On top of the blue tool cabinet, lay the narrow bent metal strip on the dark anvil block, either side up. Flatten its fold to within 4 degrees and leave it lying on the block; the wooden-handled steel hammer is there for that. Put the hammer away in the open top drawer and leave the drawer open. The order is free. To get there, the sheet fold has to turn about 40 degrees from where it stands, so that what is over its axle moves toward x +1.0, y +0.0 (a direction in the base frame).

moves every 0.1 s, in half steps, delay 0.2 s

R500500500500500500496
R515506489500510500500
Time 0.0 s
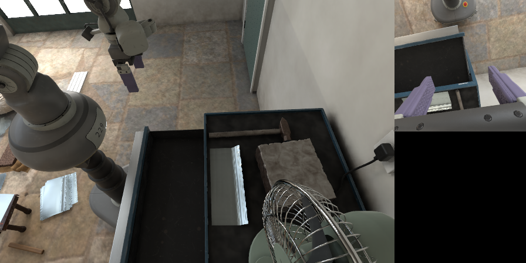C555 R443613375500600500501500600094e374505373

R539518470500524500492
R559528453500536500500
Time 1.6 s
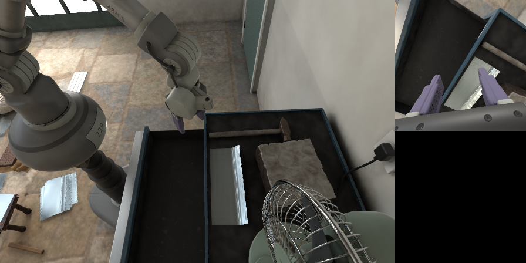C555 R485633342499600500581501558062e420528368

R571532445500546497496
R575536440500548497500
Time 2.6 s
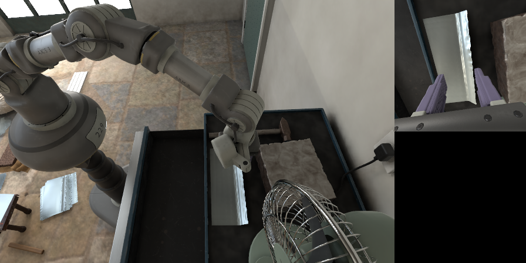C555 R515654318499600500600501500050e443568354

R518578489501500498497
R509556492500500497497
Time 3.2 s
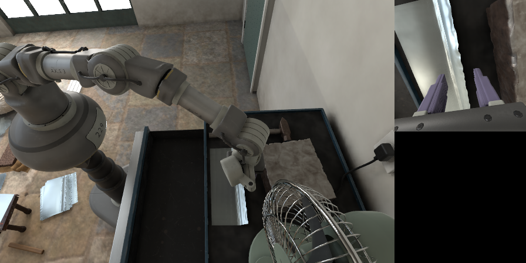C555 R518667316500600500600500499047e445583349

hold
hold
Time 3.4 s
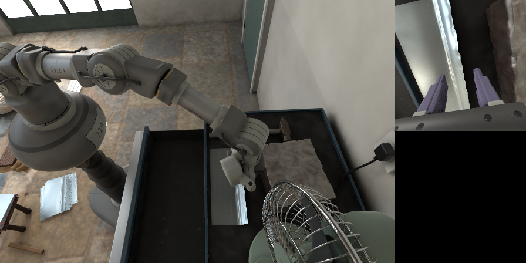C555 R518667316500600500600500499047e445583349

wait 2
R499500502
R499504502
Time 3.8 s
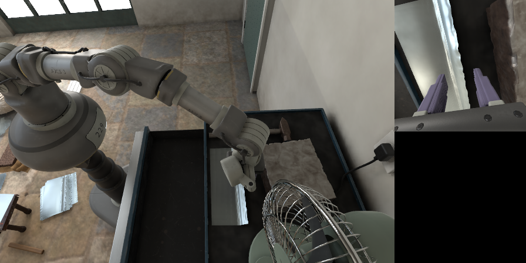C555 R518668316500600500600500499047e445583349

R497508503
R496512502
R496512502
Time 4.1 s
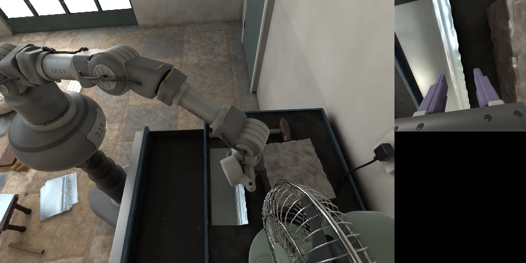C555 R518668316500600500600500499047e445583349

R497512500
R499512502
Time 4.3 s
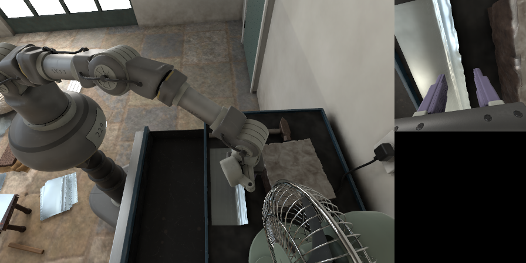C555 R518669316500600500600500499047e445583349

R499512502
R499512502
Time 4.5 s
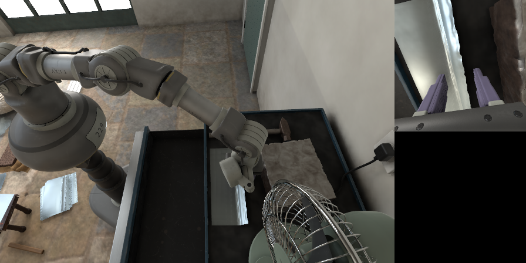C555 R518670316500600500600500499047e445584349

R497512500
R498512499
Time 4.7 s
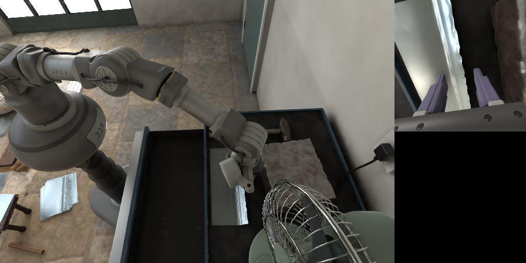C555 R518672316500600500600500499047e445585350

R498514499
R500514500
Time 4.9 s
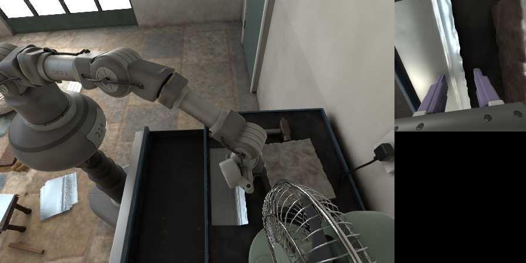C555 R518673316500600500600500499047e445585349

R500512500
R500512500
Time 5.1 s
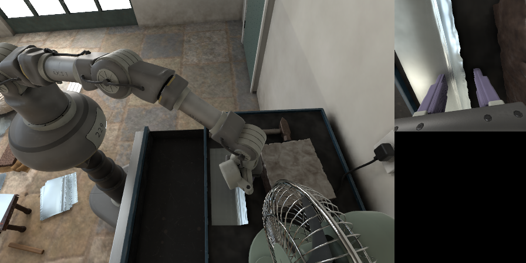C555 R518674316500600500600500499047e445586349

R500512500
R500498500
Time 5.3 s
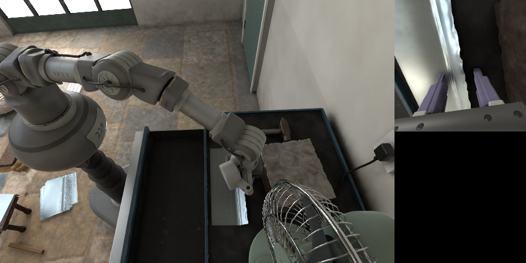C555 R518675316500600500600500499047e445587349

hold
hold
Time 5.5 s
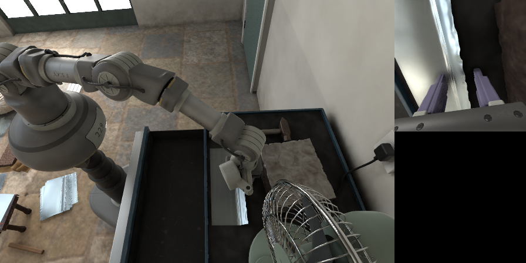C555 R518675316500600500600500499047e445588349

hold
hold
